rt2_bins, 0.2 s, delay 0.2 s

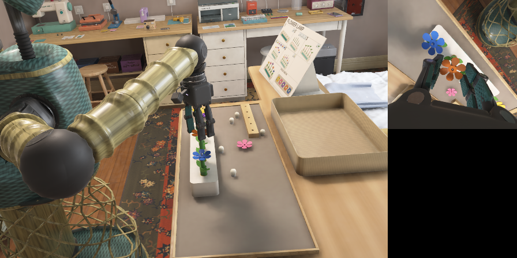R 589 -213 170, 3 -4 -100, -50 86 -5, 51. Base. Camera 616 -1110 673, -4 87 -49, 100 0 -9

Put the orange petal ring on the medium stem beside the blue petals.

0 128 128 128 128 128 128 162 128 128 128
